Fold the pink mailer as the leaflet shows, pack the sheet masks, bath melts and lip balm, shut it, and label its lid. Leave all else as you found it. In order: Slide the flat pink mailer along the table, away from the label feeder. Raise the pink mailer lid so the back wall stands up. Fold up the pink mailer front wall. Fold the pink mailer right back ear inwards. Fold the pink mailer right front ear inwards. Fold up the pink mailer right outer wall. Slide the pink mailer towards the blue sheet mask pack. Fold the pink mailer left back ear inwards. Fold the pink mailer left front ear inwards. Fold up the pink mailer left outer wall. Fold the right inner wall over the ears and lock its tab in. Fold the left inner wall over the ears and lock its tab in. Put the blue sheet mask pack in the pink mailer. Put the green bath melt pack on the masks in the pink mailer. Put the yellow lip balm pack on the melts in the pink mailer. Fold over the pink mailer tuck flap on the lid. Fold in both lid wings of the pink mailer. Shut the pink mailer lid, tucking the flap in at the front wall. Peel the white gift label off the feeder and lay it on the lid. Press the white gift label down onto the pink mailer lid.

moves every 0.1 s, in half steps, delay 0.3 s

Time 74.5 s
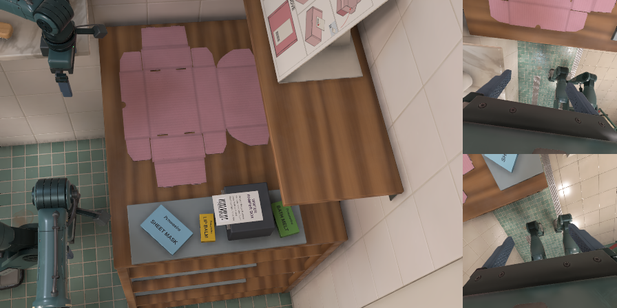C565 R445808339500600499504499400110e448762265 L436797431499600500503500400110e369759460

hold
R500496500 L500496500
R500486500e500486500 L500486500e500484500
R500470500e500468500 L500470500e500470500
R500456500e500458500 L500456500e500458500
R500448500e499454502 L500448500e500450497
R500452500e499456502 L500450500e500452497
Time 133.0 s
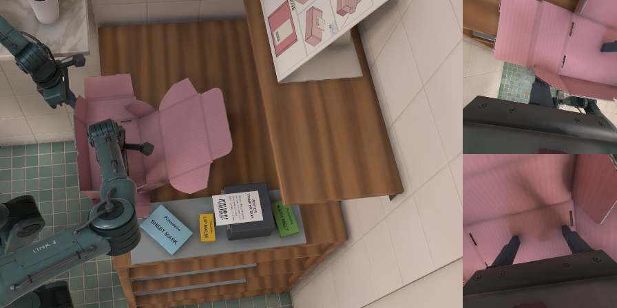C565 R467848391514599502519500402085e474757326 L433843434533594497516491402000e360752469

L527500444464506511500
L512510439482504511500
L489518443495502512500
L474522454497502510500
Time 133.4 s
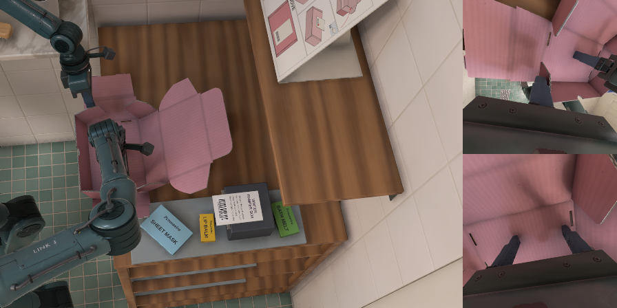C565 R467848391514599502519500402085e474757326 L445837428518591462514459410000e371752467

L477516475
L493506496
L514488530502498494500
L522476561506496490500
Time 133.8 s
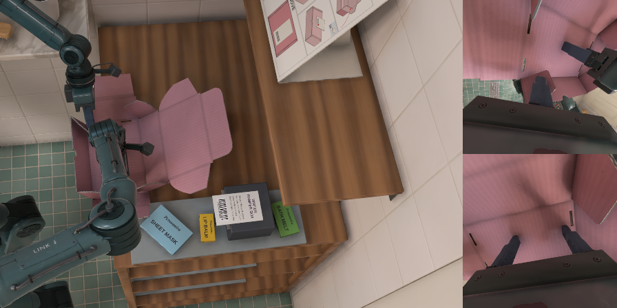C565 R467848391514599502519500402085e474757326 L443840416510588454515453413000e377755466

L496482578523494485500
L470494575536494483500e443466511
L475498544526496488500
L491500516
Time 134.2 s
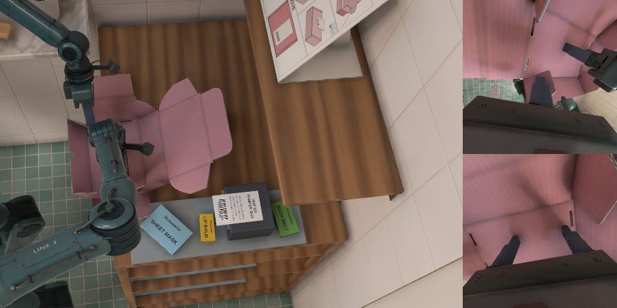C565 R467848391514599502519500402085e474757326 L444839419512588455515453413000e374754467

hold
hold
hold
hold
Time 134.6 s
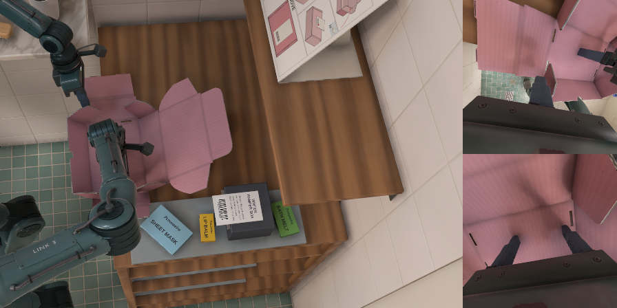C565 R467848391514599502519500402085e474757326 L440837431522593472514468406000e365750468

hold
L504504501
hold
hold
hold
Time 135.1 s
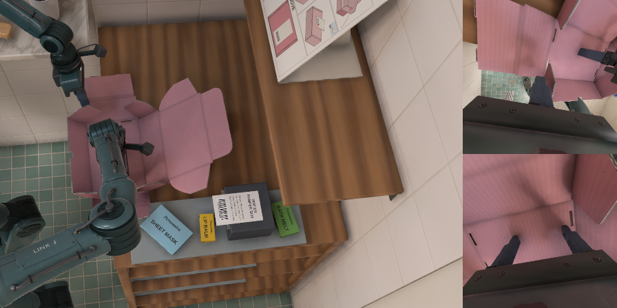C565 R467848391514599502519500402085e474757326 L440837431522593472514468406000e365750468

L478506510518496492500
L456512515533492480500
L451516514536490473500
L475532513530492471500e449534498
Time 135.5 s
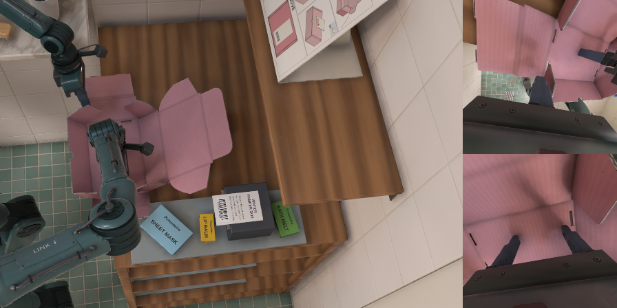C565 R467848391514599502519500402085e474757326 L440837431522593471514468406000e366750468

L494548513529492469500e467556495
L504560514527492468500e485564493
L515570513524494466500
L525574511521496466500
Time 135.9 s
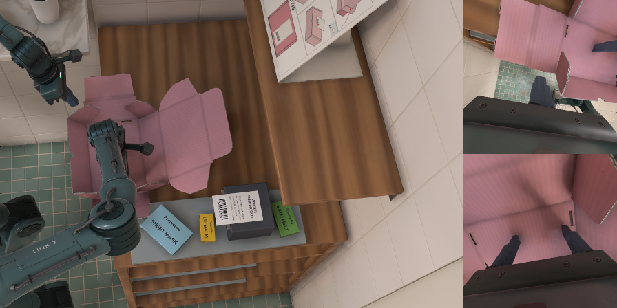C565 R467848391514599502519500402085e474757326 L432841434539592495516488402000e354752469

L535562509514498478500
L541542511
L537520516502498501500
L531504522501496508500
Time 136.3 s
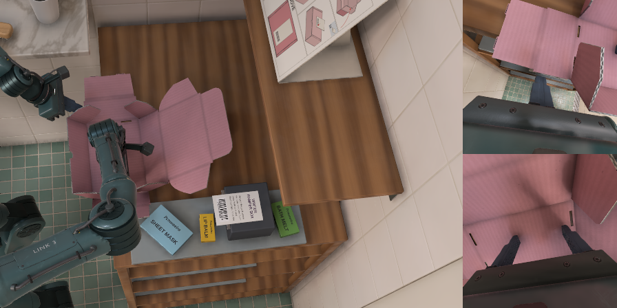C565 R467848391514599502519500402085e474757326 L434855435560579512519501402000e354767467

L523484528497496516500
L512468529493496520500
L510454513493498518500e509450511
L510442495492502512500
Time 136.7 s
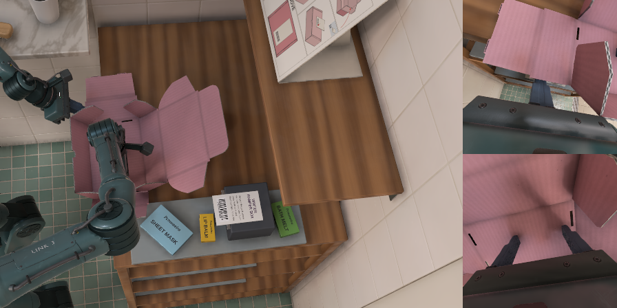C565 R468848391515599502518500402085e474757327 L439855435564576508515497401000e356768466

L510442485491502511500
L510446477488502508500
R497522495 L512452468486504507500
L514458462485506505500
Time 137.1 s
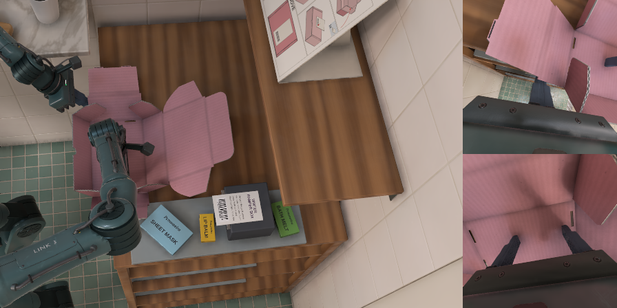C565 R468848392514599503517500401085e474757326 L440847437555583503516493402000e356759468

L515470461483506504500
L512482465485504503500
L507496485493502499500
L502506510504500498500
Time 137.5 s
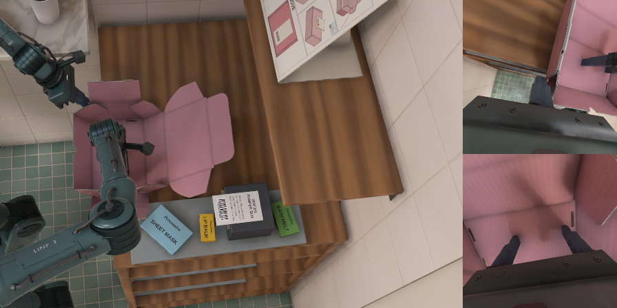C565 R468848392515599502517500402085e474757327 L441838432551586495515485402000e357754469

L497524537514496496500
L493542554521494494500
L491560550521494491500e498528496
L489566538518494492500e498534496
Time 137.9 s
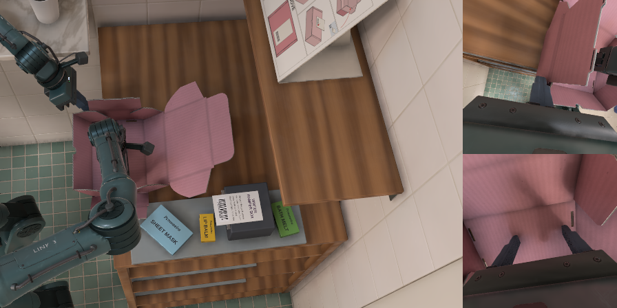C565 R468848392515599502517500402085e474757327 L443835427550586488513479403000e358754469

L462548517512496492500e474524496
L438524502507498495500
L453506497
L484502500503500500500
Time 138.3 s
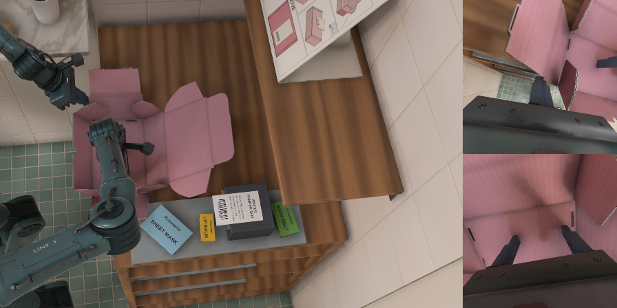C565 R468848392515599502518500402085e474757327 L440847437555584502516492402000e357759468

hold
hold
L505466497500512513540
L507428492502526525540
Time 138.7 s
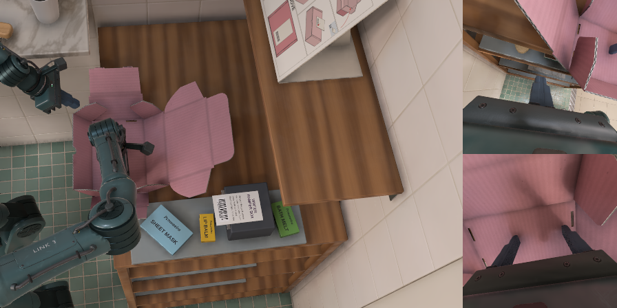C565 R468848392515599502518500402085e474757327 L432850437557582506517495402000e350760468

L509406487502536531540
L506402484501538535540
L512402484501542535540
L520414483503548534540
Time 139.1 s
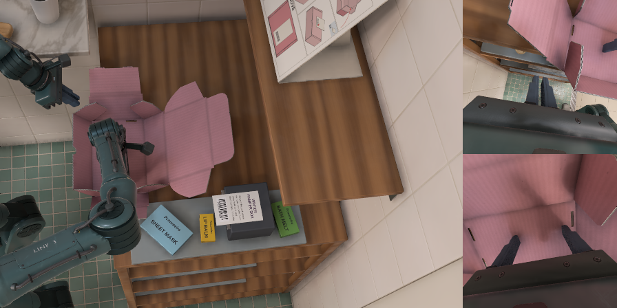C565 R468848392515599502518500402085e474757327 L432842437550587502508498400011e350755468

L536438486504554530540e579454497
L557470491502560523540
L572498496501564517540
L576510497502566513540
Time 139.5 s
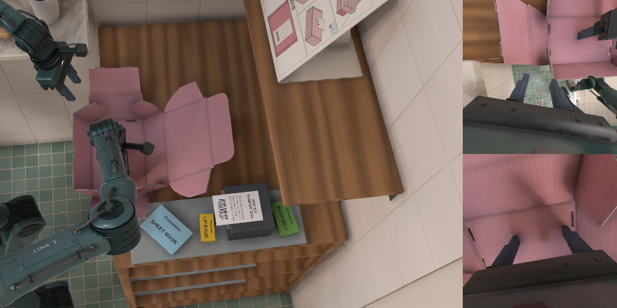C565 R468848392515599502518500402085e474757327 L435822434527596493479498402047e356745469

L576510497504568511536
L576510497504568511500
L576510497502568513500e602512455
L575510499501566511500e598510447
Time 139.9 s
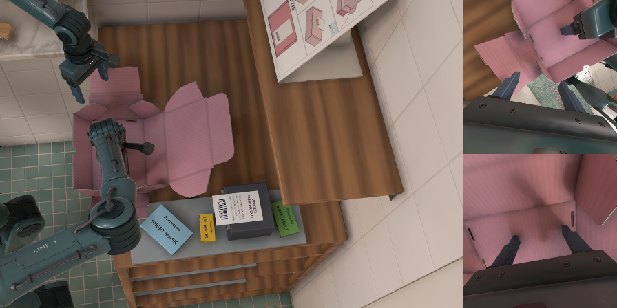C565 R468848392515599502518500402085e474757327 L448819433508599487438495422083e377741466

L572516499502562510500
L564528499503556508500
L547530501502540507500
L524520502500520503500
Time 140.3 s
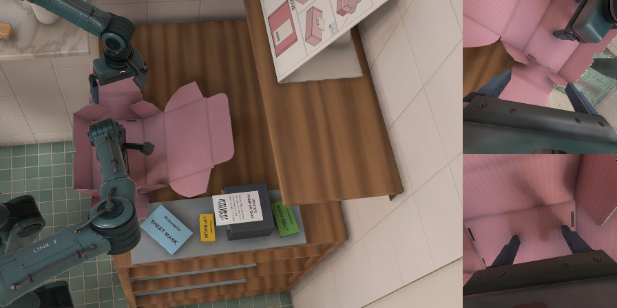C565 R468848392515599502518500402085e474757327 L464821432492599488409488460110e399743456

hold
hold
hold
hold
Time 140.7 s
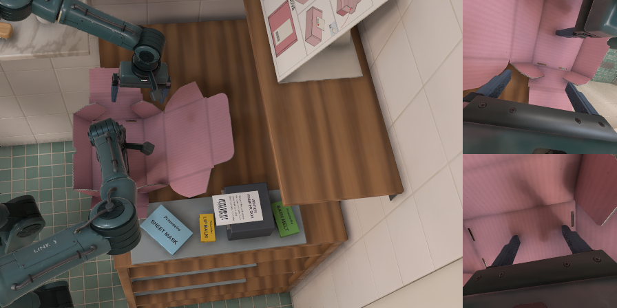C565 R468848392514599502518500402085e474757327 L474826432484598492402483489110e412749446

L479512500
L459520496501500498500
L456516496
L466506497501500496500
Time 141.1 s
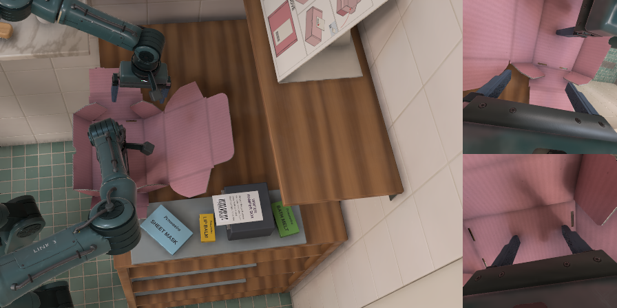C565 R468848392515599502518500402085e474757327 L474826432484598492402483489110e412749446

L472502499501500493500
L470504498501500490500e465486525
L472508499501500490500
L474510499501500490496
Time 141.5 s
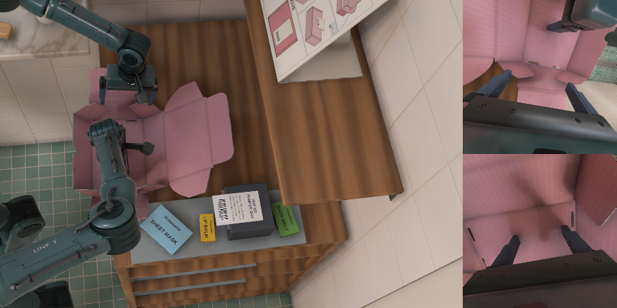C565 R468848392515599502518500402085e474757327 L466828431486599493402486489110e405748452

L482510500501500493500
L490508499500500494496
L498508499501500496500
L500508497500500497487
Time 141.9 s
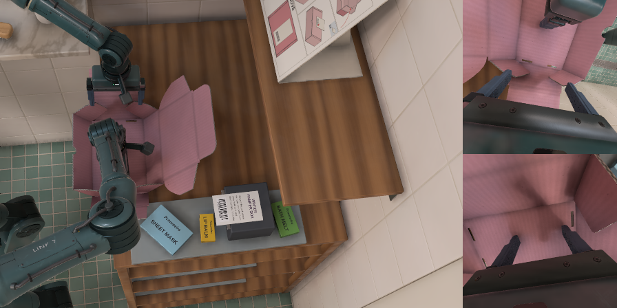C565 R468848392515599502518500402085e474756327 L460829431493600494401493489109e397746458

L501508496
L501508493
hold
hold
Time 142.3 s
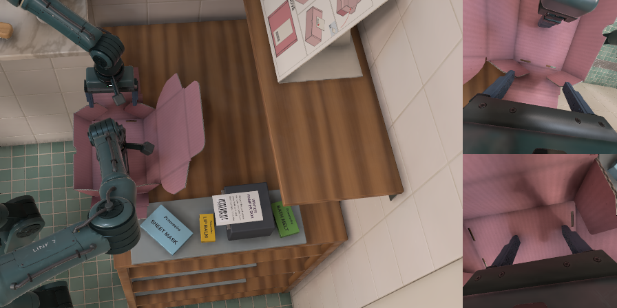C565 R468848392515599502518500402085e474756327 L458830430499600494401498489093e395746459

hold
R497474495500500503460
R498430493500500503460
R502398491503500500460
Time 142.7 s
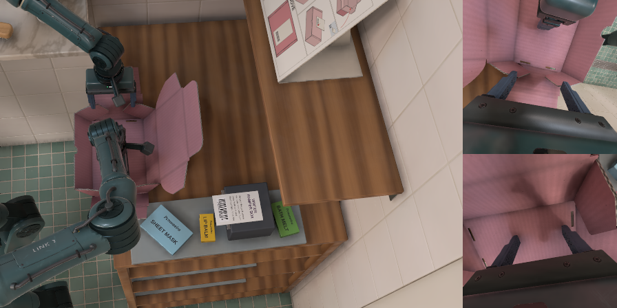C565 R468848392515599502518500402085e474756327 L458830429499600494401498489089e395746459

R500398479504500501460e520428459
R501412453509502505460 Le505500497
R500426429513504509460
R502434412516506512460
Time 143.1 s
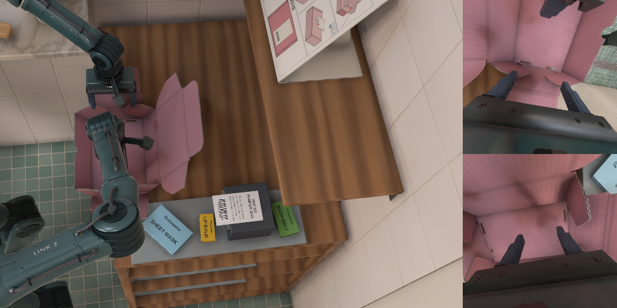C565 R467836390514599503518500402061e476749323 L458830429499600494401498489089e395746459

R501446406516506512466
R502462402513504509500
R501482398510502506500
R503504395507502504500
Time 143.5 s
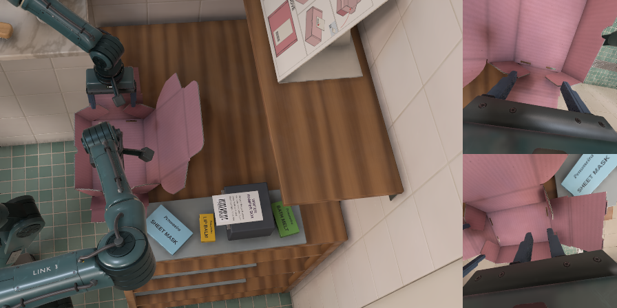C565 R467819377509599511515510402025e482737304 L458830429499600494401498489089e395746459

R504524398506500502500
R504550425507500504500
R507570456510500506500e486542446
R507574482519498506500e488542456
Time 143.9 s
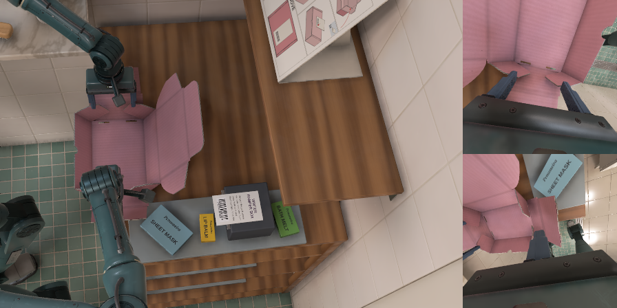C565 R467814356505598520512520403000e483736276 L458830429499600494401498489089e395746459

R506560500526498504500 L500508500500500503488
R503530508520500501500 L501510496
R501502511 L501510490500500500477
R498486514 L502510489500500500500
